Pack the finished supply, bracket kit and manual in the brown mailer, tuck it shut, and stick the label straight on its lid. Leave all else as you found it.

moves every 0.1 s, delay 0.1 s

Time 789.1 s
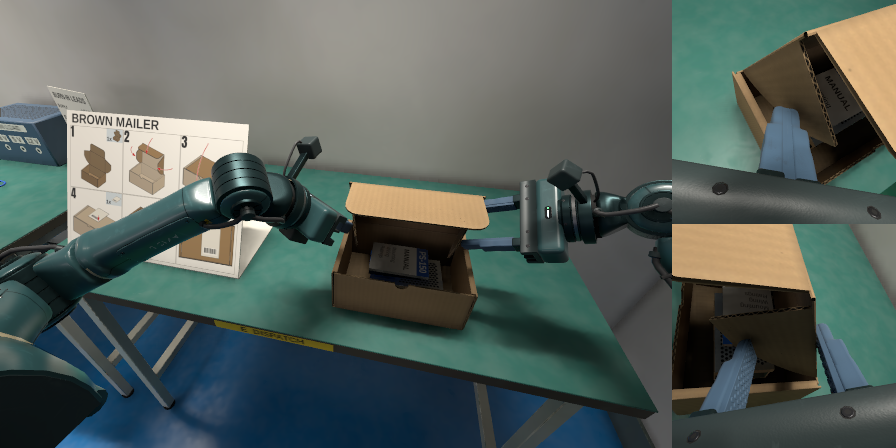C537 R551577345427546551520444580051e610584250 L505581352559564549564500423000e404574309 E520537

R500521491512501497500 L498518494
R504519492508500497500 L495514498
R510515493503499498500 L490508501
R519508495499500499500 L482500504
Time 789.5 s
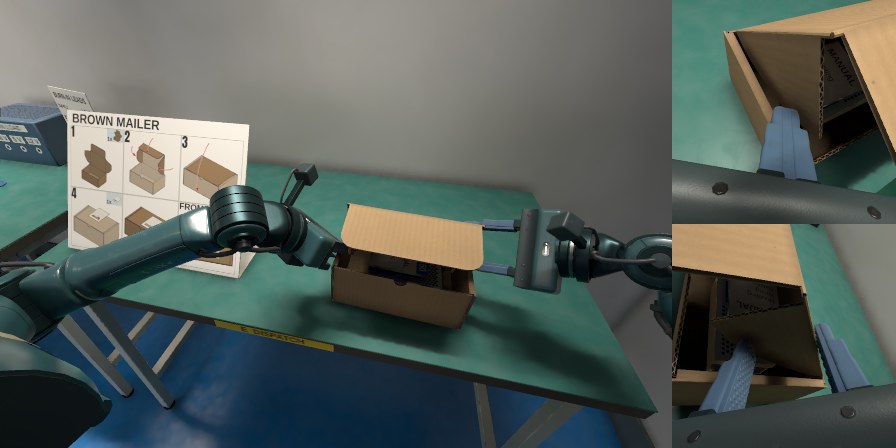C537 R551581343429538559519430569051e610589244 L503587349559563549564501423000e401575306 E520537

R526496497497502500460e507496494 L478491503499500501500
R523487502493503500490 L480481498499502501500
R517476509490504501460 L487470492499503501500
R510468515486505502460 L496461486499504501500
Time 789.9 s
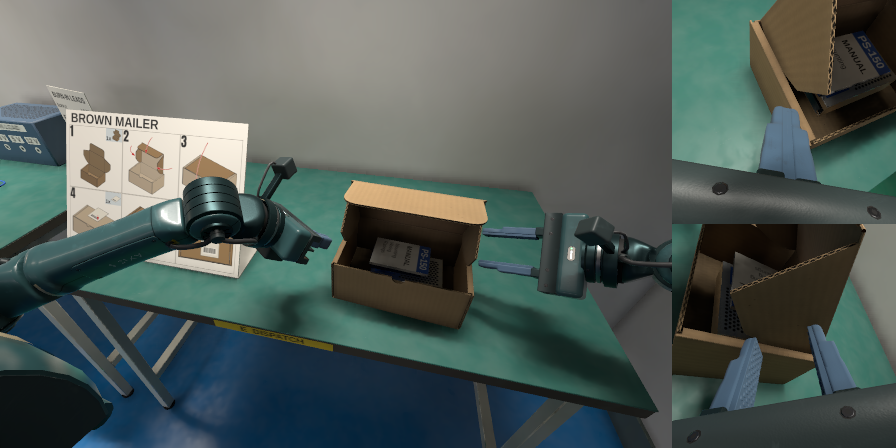C537 R560579342430541558521434572040e613584244 L494582349559565548562500422000e392567302 E520537

R505465519483506502500 L502456482499505501500e505483512
R501464521482506502500 L506456481499505501500
R497467519482506502500 L509459482499505502500
R489474517482507502500 L519468485499505502500
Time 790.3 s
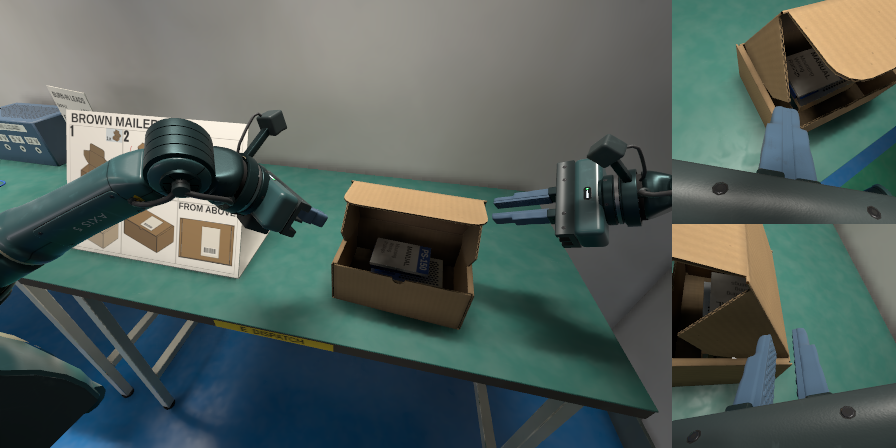C537 R562565350433553552529454584007e612570259 L495564341561566543557500418000e397561309 E520537

R479483514482507502500 L530479489499505501500
R468493510482506502500 L540491492499505501500
R461499507482506503500 L546498493499505501500
R459503506483506502500 L547502492499505501500
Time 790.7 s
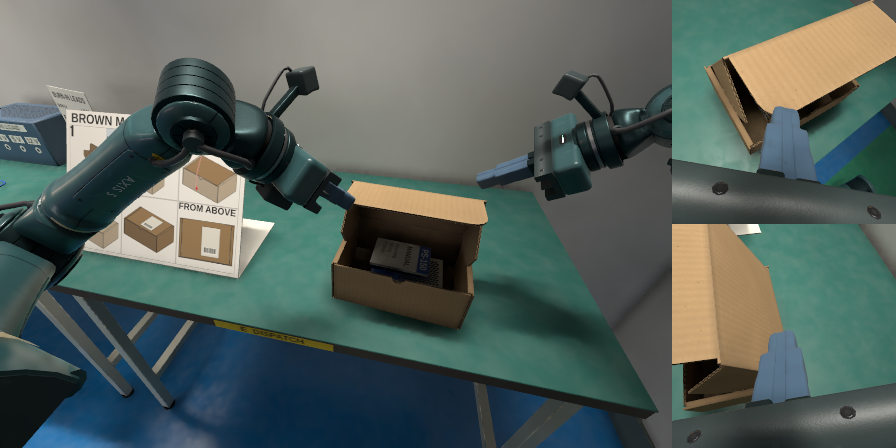C537 R551559355436564542538479590000e604561272 L509556337563568537551500414000e415561321 E520537

R462503505485506502500 L543503492499505501500
R471502502489505502500 L530502495
R480501501492503501500 L517501498500502500500
R490501500 L507501499
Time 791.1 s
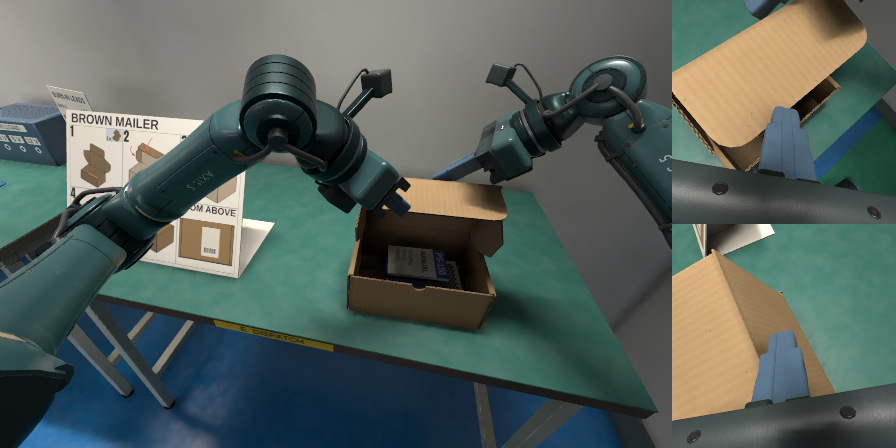C537 R538559357437570534545497589000e597558277 L524557334563570533546500411000e427561326 E520537

L502501500
R500501500
hold
hold
hold
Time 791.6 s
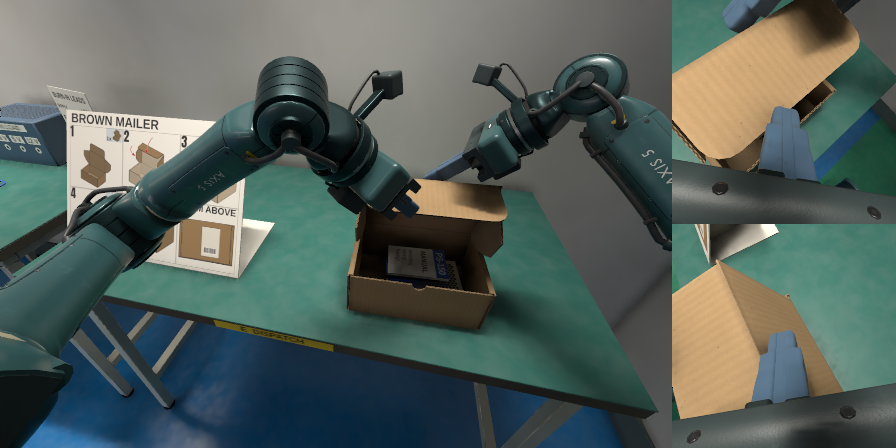C537 R536560357437571532546500589000e596557279 L525557334564570532545500411000e429561326 E520537

R501501500 L501500502500499500500
R501502499500499500500 L503500504
R501504497500498500500 L505503505500499500500
R501506494500498500500 L505508504500498500500
R501507492 L504516500
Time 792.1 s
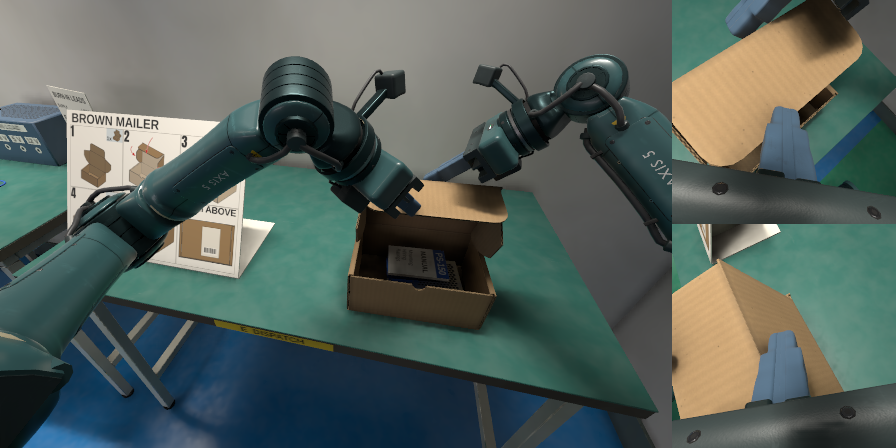C537 R536560357437571531544500590000e596557278 L527557335564570533546500411000e430561326 E520537

R501509491 L502523496
R500510490 L500528495
R497508489 L499529496
R498508490 L498530498
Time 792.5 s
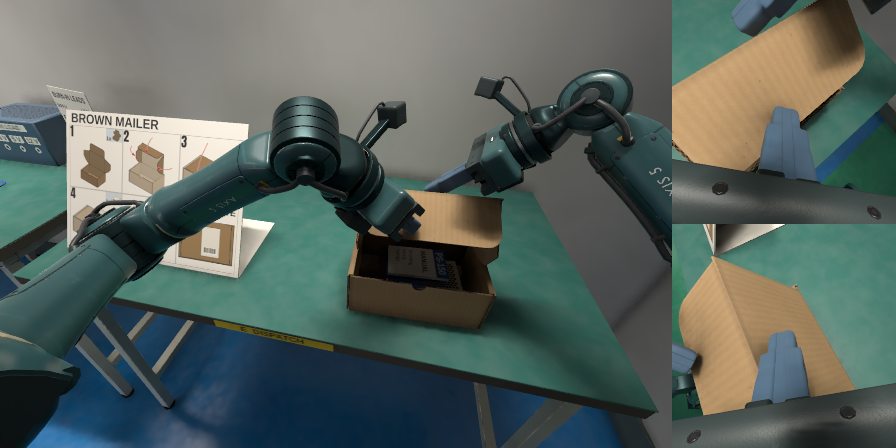C537 R536563353436571531544500590000e598561276 L527566334563570534547500412000e429566324 E520537

R498507491 L497528501
R498508492 L496526503
R498508492 L496523503
R498510492 L497520502
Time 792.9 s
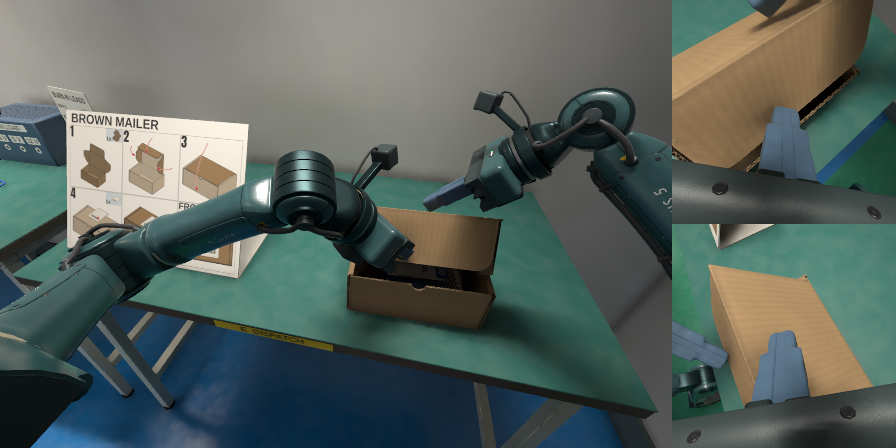C537 R535566348436571531544500590000e600564273 L527577334563569534547500412000e424572321 E520537

R498512491 L497517500
R499513491e502512493 L498514497
R499514491 L498512495
R499516491 L498509493
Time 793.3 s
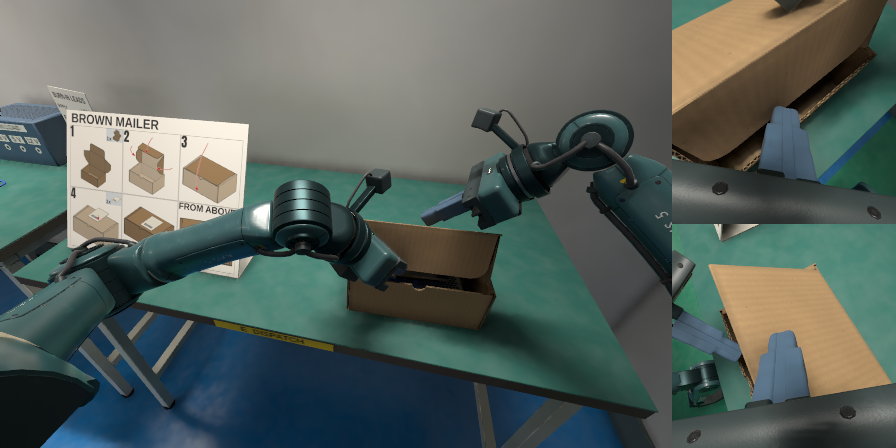C537 R534572344436570531544500590000e602569269 L525586333563570534547500412000e421577317 E520537

R498516492 L498506492
R499514493 L496502490
R499513495 L493497490
R499514495 L490490492
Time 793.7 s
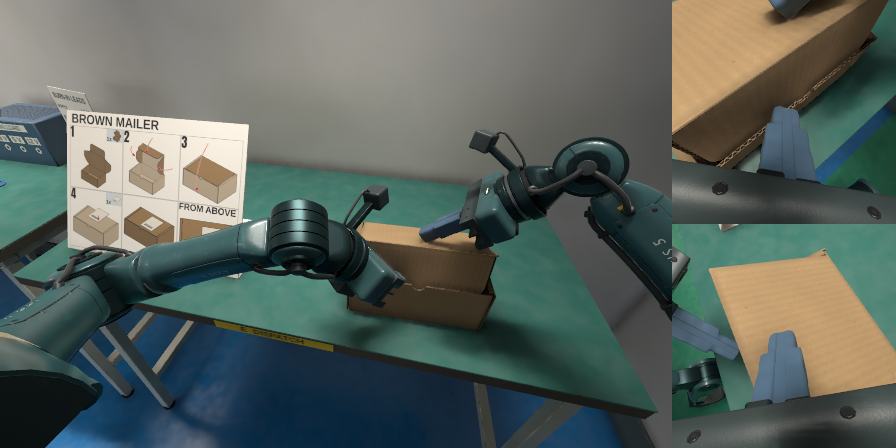C537 R533577341436570531544500590000e604573266 L524588329563570534548500412000e419577316 E520537

R498516494 L487485496
R498519493 L484483499
R497520493 L482482501
R497519494 L479479505
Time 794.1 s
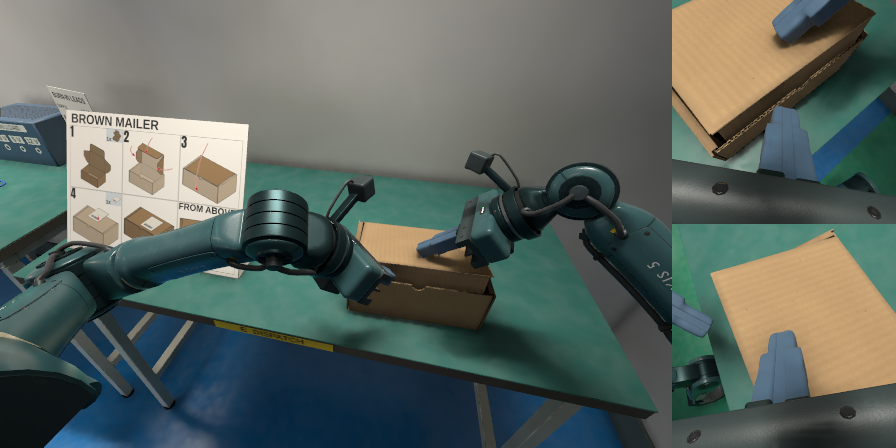C537 R533584338436570531544500590000e604577263 L518582328563570534548500412000e413573316 E520537

R498517495 L475478509
R499513497 L475479510
R500509499 L479481509
R500505499 L486488506
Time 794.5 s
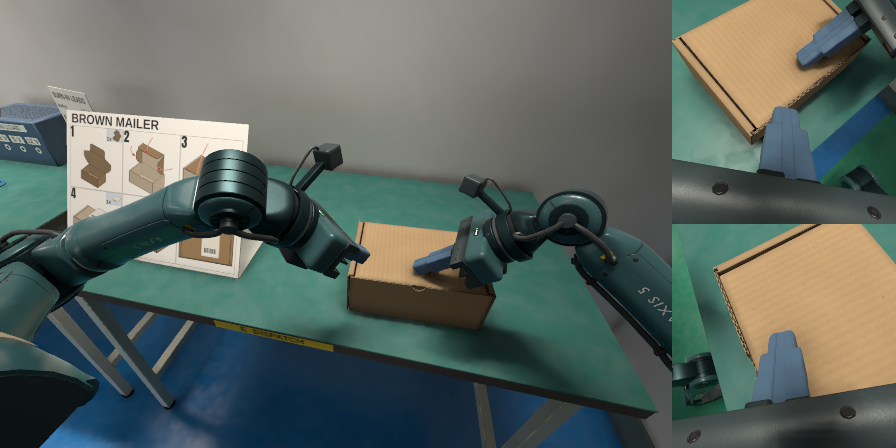C537 R532590337436570531544500590000e605579261 L508572331563570534547500412000e404566313 E520537

R500505499 L493495503
L498499502
hold
hold
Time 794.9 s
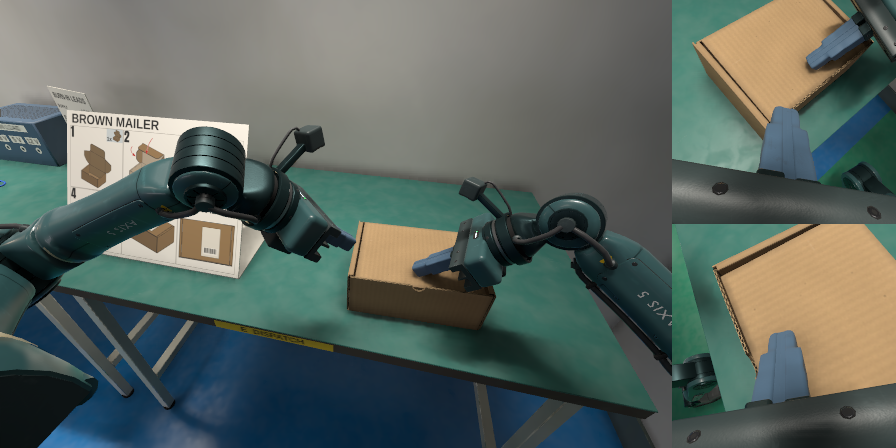C537 R532590337436570532544499590000e605580261 L505570332563570534547500412000e402565312 E520537

L500500500
R500504499 L499500501500500499530
R499500499 L495498505498500498500
R498495499 L490495511495500496500e484492490
R499486498 L483490520492500492500
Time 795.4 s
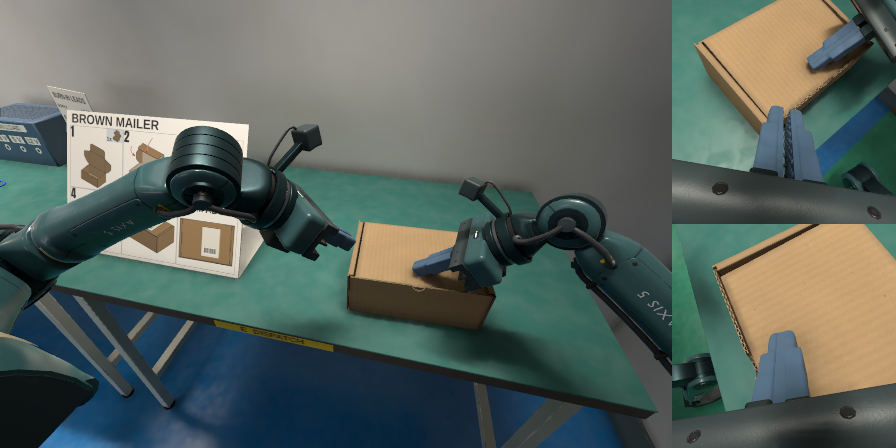C537 R532590337436570531544500590000e605579261 L503569334565569533547497412013e399563310 E520537

R501476497501500500500 L475485527490500489500
R508471494 L470480529488500487500
R514469491 L469475528487500486500
R519468488 L469470524487501486500
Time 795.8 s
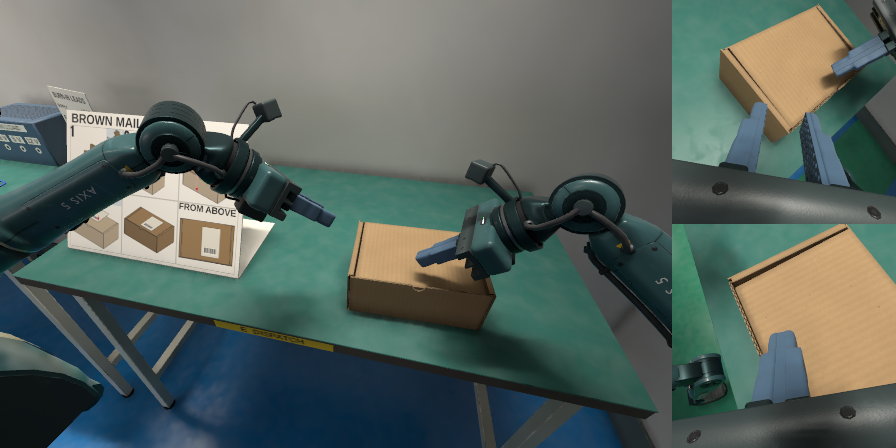C537 R534580334436570532544499590000e608574261 L492562345576562522545476414030e389558301 E520537

R522468486 L469467520487500486500
R523468486 L468464516487500486500
R523468486499499500500 L467463514487499486500
R521471487 L465463514487498486500
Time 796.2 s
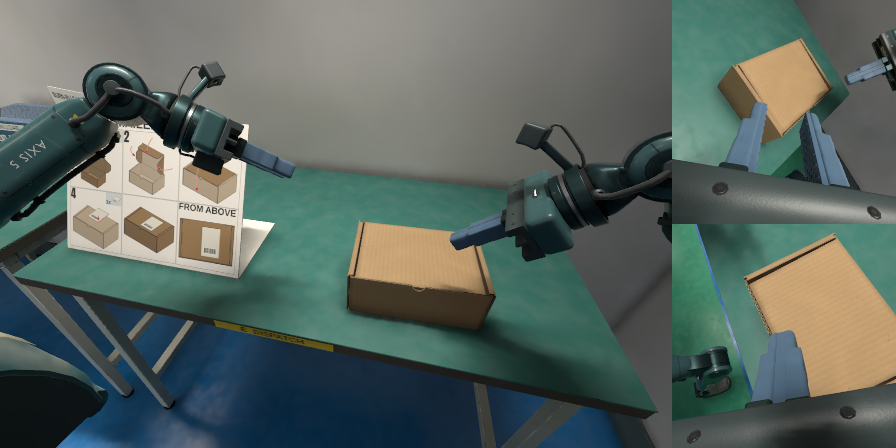C537 R542568329436570532544499590000e612569259 L480550352586550512538454420030e385556298 E520537

R518475489 L466465514488498487500
R512483492 L470472513490498489500
R507491496 L477480511492498491500
R502497499 L487489507496499495500
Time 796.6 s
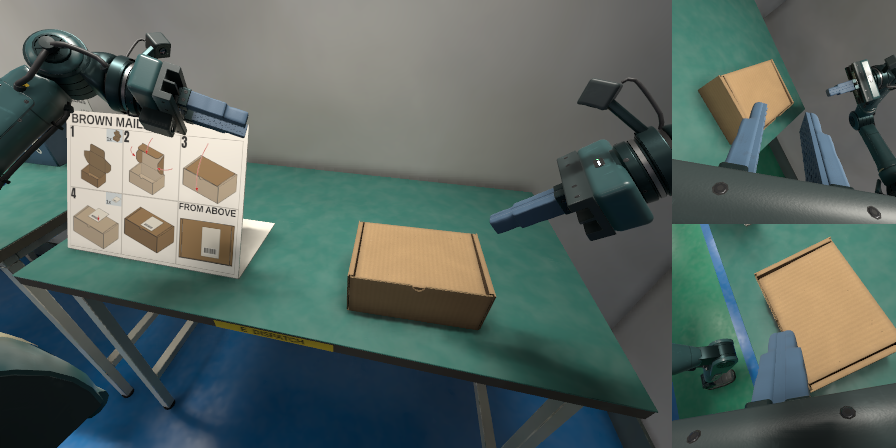C537 R550557325437571531543499590000e616564257 L465534359594533507529433431030e384553296 E520537

R500499500 L496496502499500498500
hold
L501501500
hold
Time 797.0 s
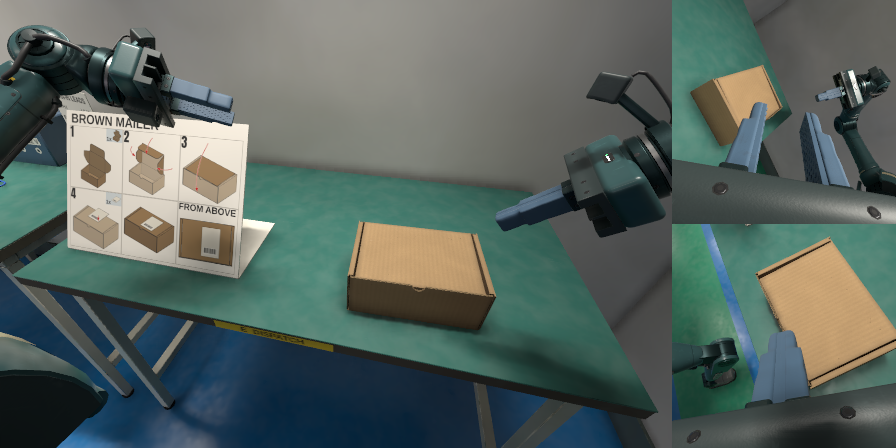C537 R550557324436571531543500590000e616564257 L463532360595530507526431433030e384554296 E520537

B500502500
B500504500
B500507500
B501510501
B501513501
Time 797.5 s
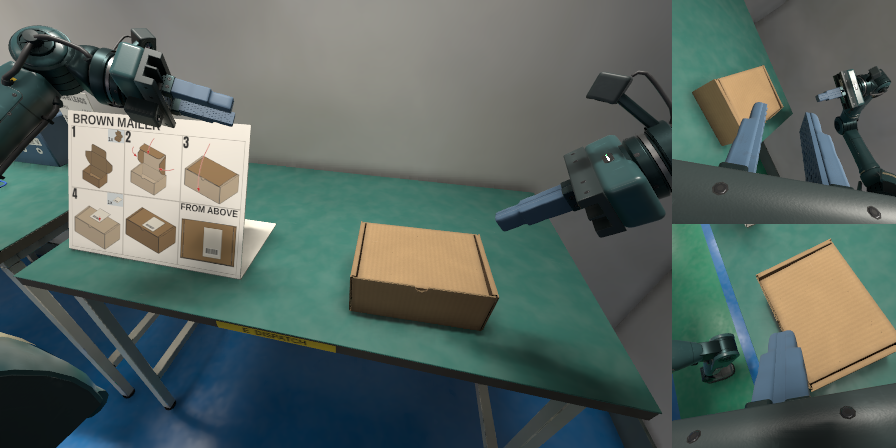C537 R550557324436571531543500590000e616564257 L463532360595530507527431433030e383554297 E520537

B501516501
B501519501
B501521502
B501524502
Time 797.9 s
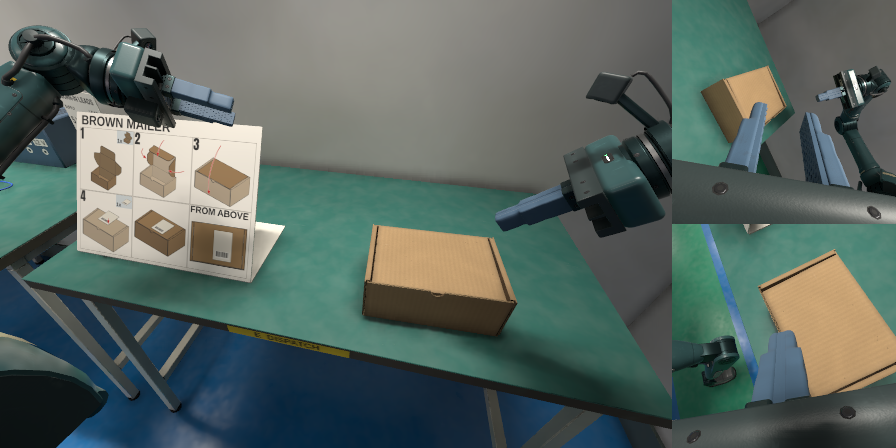C537 R550557324436571531543500590000e616564257 L463532360595530507527431433030e384554296 E520537

B501526502
R500500500 B501528502
B501530502
B502532502
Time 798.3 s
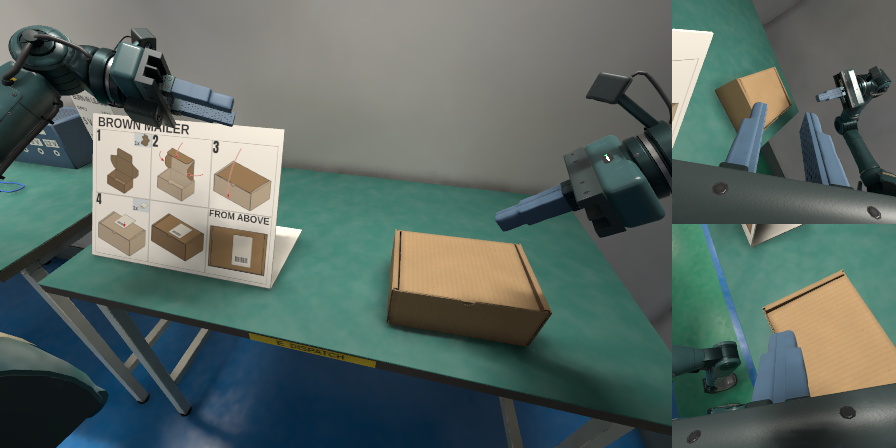C537 R550557324436571531543500590000e615564257 L463532360595530507527431433030e383554297 E520537

B502534502
B502535503
B502537503
B502538503
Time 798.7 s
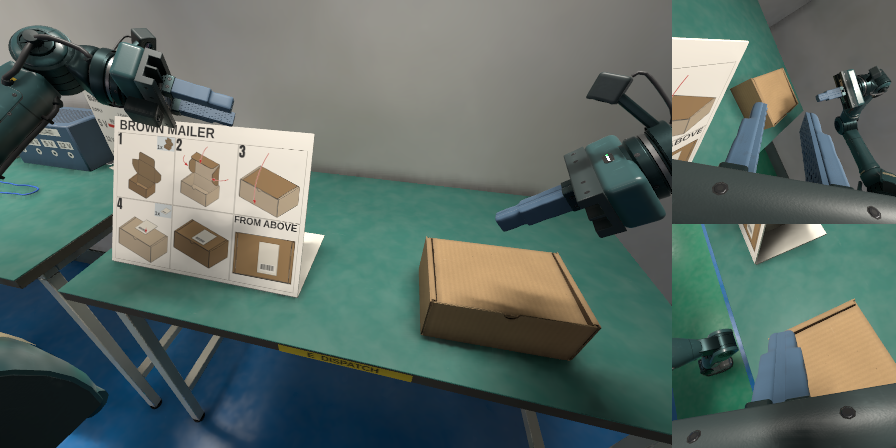C537 R550557324436571531543500590000e614564258 L463532360595530507527431433030e382554297 E520537

B502539503
B501539503
B501540503
B502540502
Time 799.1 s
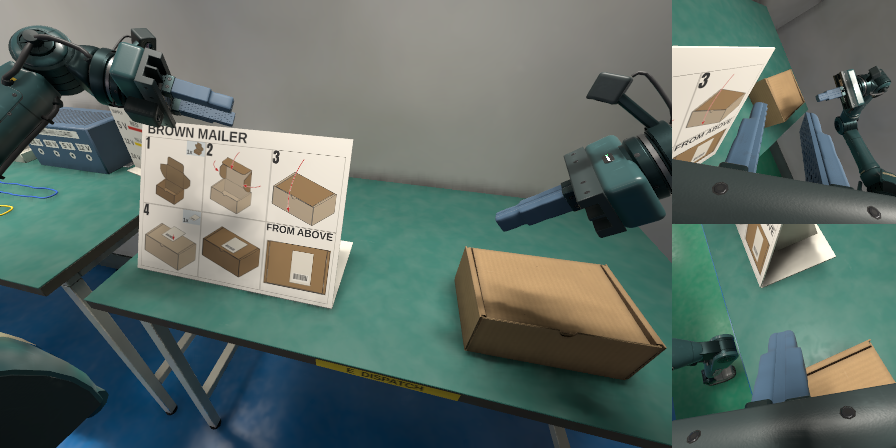C537 R550557324436571531543500590000e616564257 L463532360595530507527431433030e384554296 E520537

B502540502
B502540503
B502540503
B502539503
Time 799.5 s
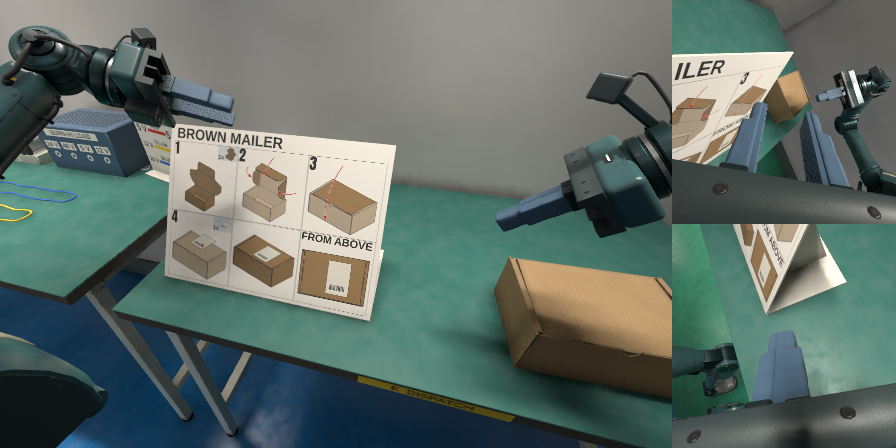C537 R550557324436571531543500590000e616564257 L463532360595530507527431433030e384554296 E520537

B502538503
B502537503
B502536502
B502535502
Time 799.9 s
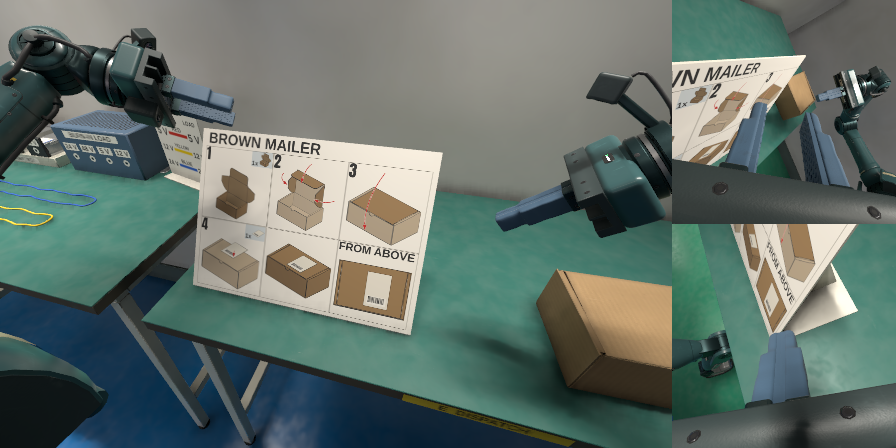C537 R550557324436571531543500590000e616564257 L463532360595530507527431433030e384554296 E520537

B501533503
B501531503
B501529502
B502527501
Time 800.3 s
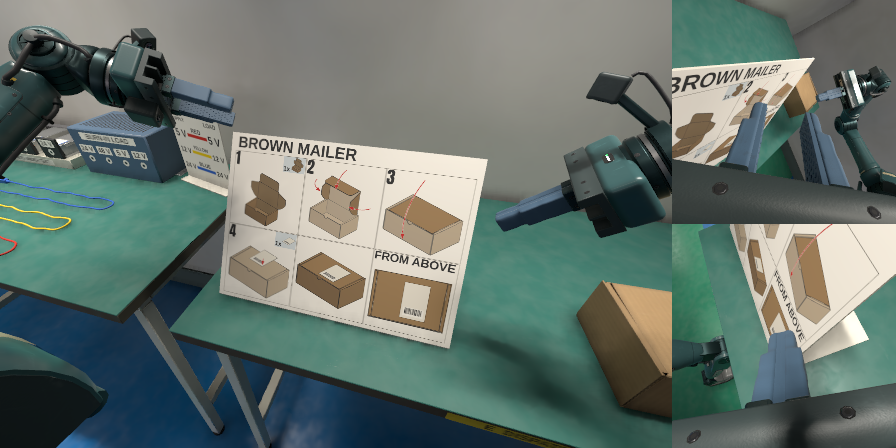C537 R550557324436571531543500590000e615564257 L463532360595530507527431433030e383554297 E520537

B501524502
B501522502
B501519501
B501517501
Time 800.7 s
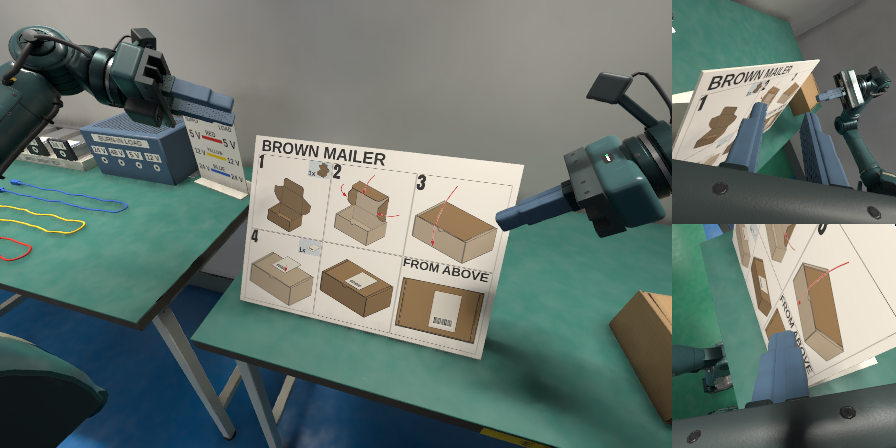C537 R550557324436571531543500590000e616564257 L463532360595530507527431433030e383554297 E520537

B501514501
B501511501
B500508501
B500505500
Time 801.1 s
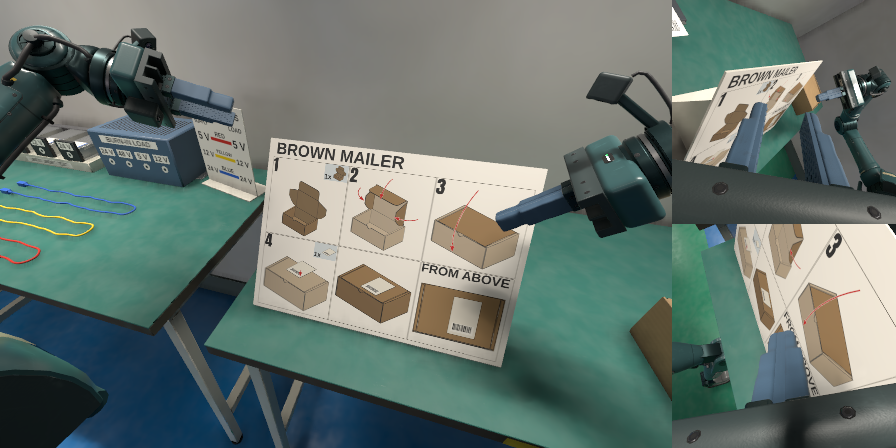C537 R550557324436571531543500590000e616564257 L463532360595530507527431433030e384554296 E520537

hold
hold
hold
hold
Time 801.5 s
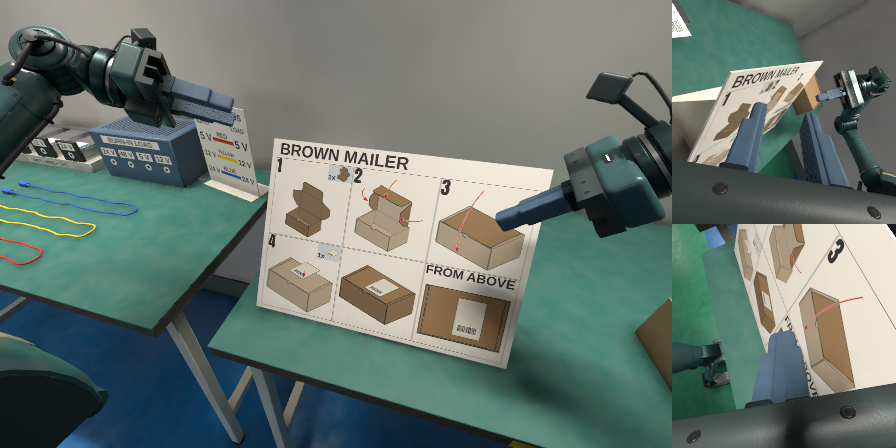C537 R550557324436571531543500590000e616564257 L463532360595530507527431433030e384554296 E520537

hold
L500505505498499499500
L500511511496497497500
L499520520493494494500
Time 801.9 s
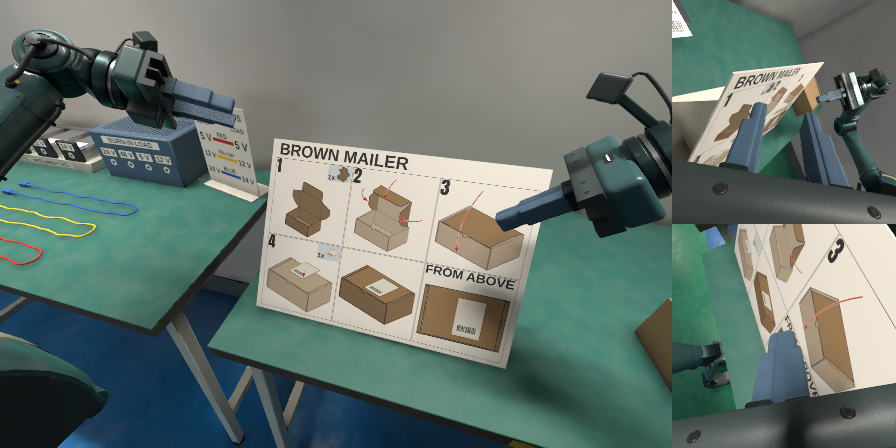C537 R550557324436571531543500590000e616564257 L463534361595529507527429435030e384554297 E520537

L497528527490491491500
L496535531489490490500
L496539531490489489500
L501541529490489488500
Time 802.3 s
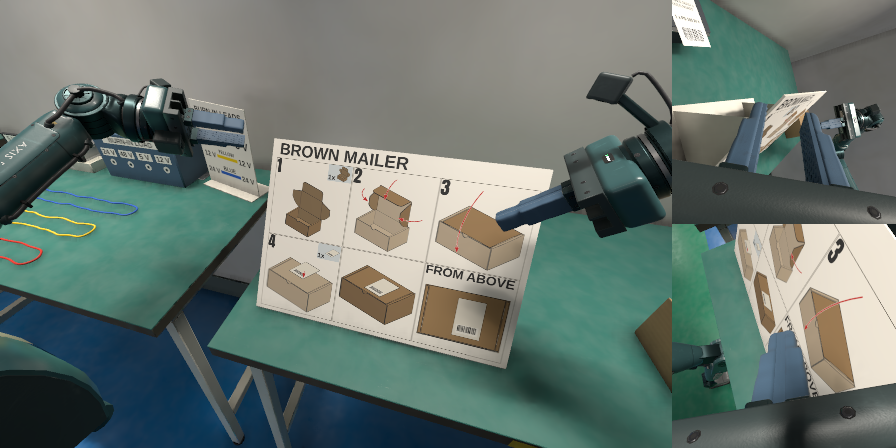C537 R550557324436571531543500590000e616564257 L461546373597518516524417449030e385559296 E520537

L508541525489489489500
L517540521488490490500
L524537519488490491500
L529533516488490492500
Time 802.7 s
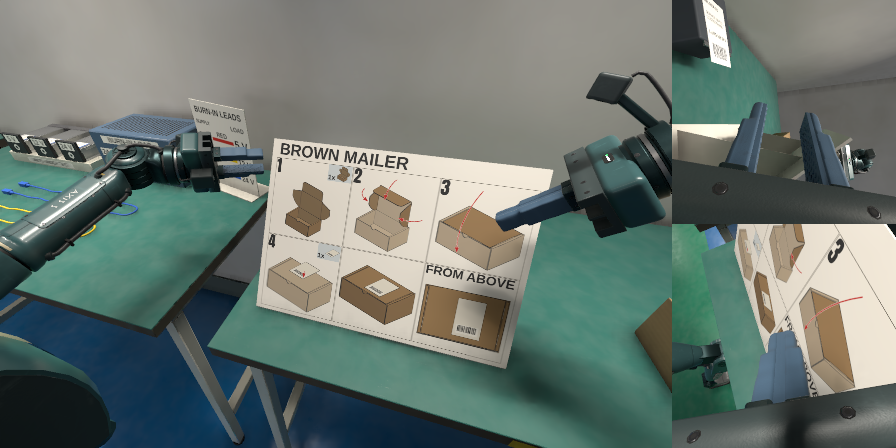C537 R550557324436571531543500590000e616564257 L468565384595505531515406469030e391572297 E520537

L530529512488491493500
L530525510489493494500
L528523510490493495500
L528521509490493496500
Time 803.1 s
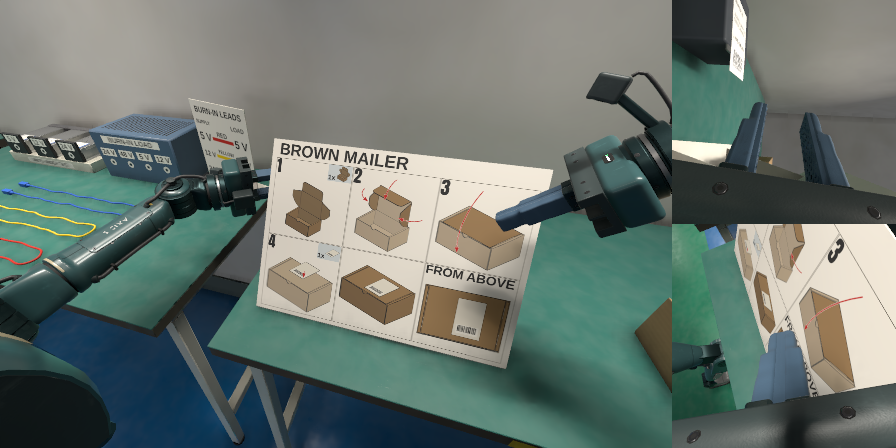C537 R550557324437571531543500590000e616564257 L480577389591502541508401487030e398580299 E520537

L529521508490494496500
L529519508490494496500
L527519508490494496500
L521515506493495497500
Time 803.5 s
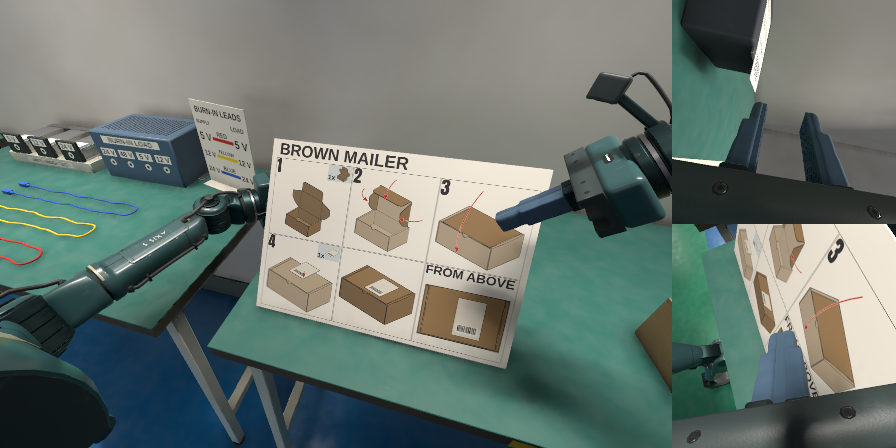C537 R550557324437571531543500590000e616564257 L493585393588503548502400502030e404584302 E520537

L514510504495497498500
L507505502
hold
hold
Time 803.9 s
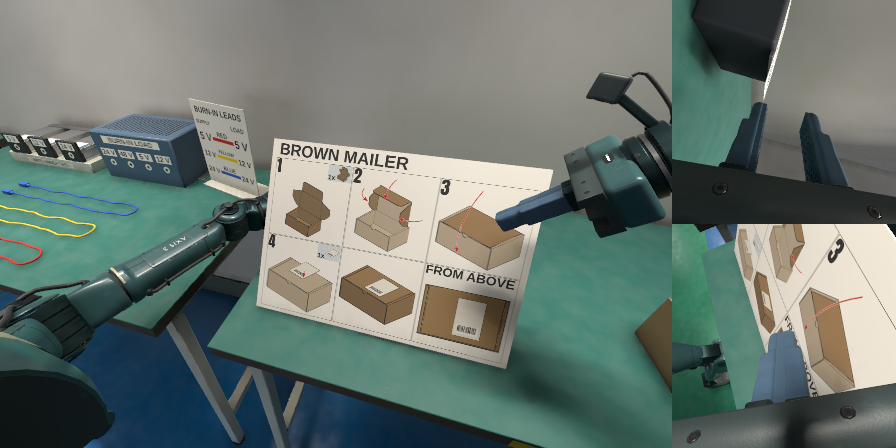C537 R550557324436571531543500590000e616564257 L497588394586504550500400507030e407585304 E520537

hold
L503503502
L508506505
L513509508
L517511510
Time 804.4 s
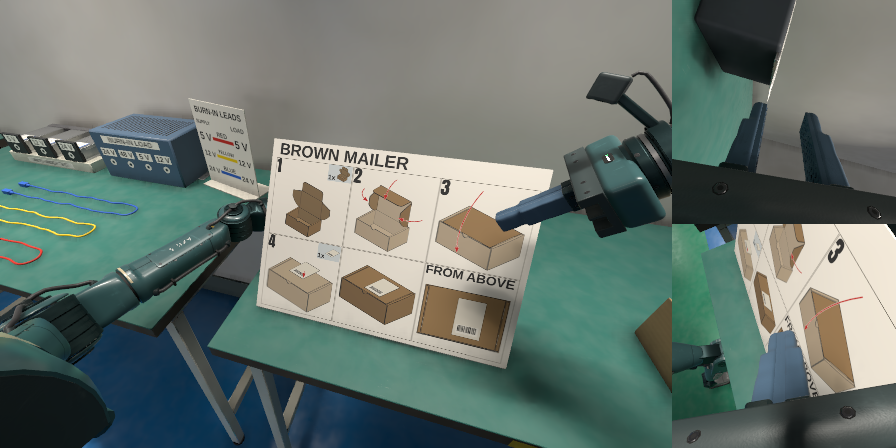C537 R550557324436571531543500590000e616564257 L500590396586504550501400507030e411586305 E520537

L518510511
L517507510500500500470
L513503508
L510502506
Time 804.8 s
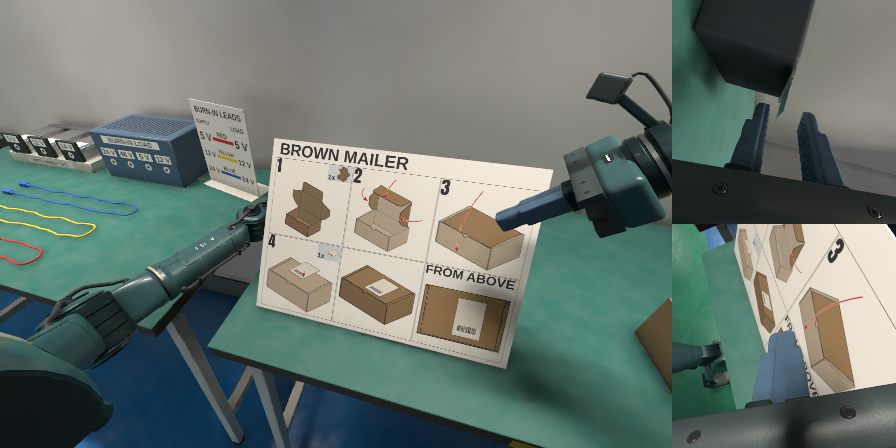C537 R550557324436571531543500590000e616564257 L506593400587504550500400507021e418588308 E520537

L506501504
hold
hold
hold
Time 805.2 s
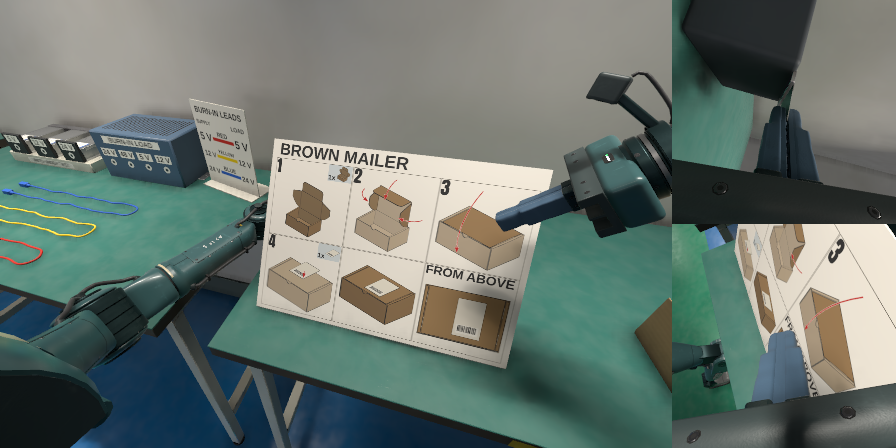C537 R550557324436571531543500590000e616564257 L508593401587503550500400506000e421588310 E520537

L500501501
L500499501
L500494502
L500487503
L499480504
